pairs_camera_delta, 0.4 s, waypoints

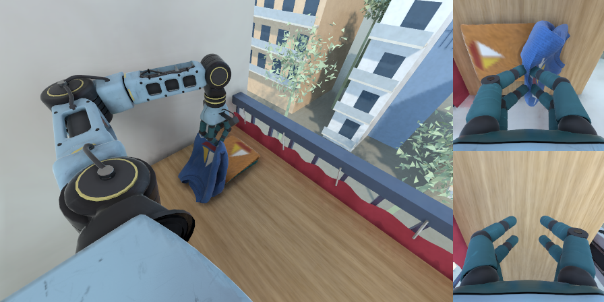R 398 360 254, 0 69 72, -71 51 -49, 35, tips 18 -26 131, 19 26 131, -19 26 131, -19 -26 131. L -38 -40 607, -4 72 69, -74 44 -50, 0, tips 17 6 131, 19 -10 131, -19 -8 130, -19 9 132. Base. Head 50 46. Camera 580, 0 -69 -72

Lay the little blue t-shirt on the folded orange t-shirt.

R: position x=+0 y=+0 z=+0 grip=+1 thumb thumb_x=+0 thumb_y=-1 thumb_z=+0 index index_x=+0 index_y=+0 index_z=+0 middle middle_x=+0 middle_y=+1 middle_z=+0 ring ring_x=+0 ring_y=+0 ring_z=+0 | L: position x=+88 y=+2 z=+119 rotation rx=-5.9 ry=-4.5 rz=+4.0 thumb thumb_x=+1 thumb_y=-27 thumb_z=-17 index index_x=+0 index_y=+37 index_z=-26 middle middle_x=+0 middle_y=+34 middle_z=-25 ring ring_x=+0 ring_y=-39 ring_z=-29 | base forward=+0 left=+0 turn_left=+0.0
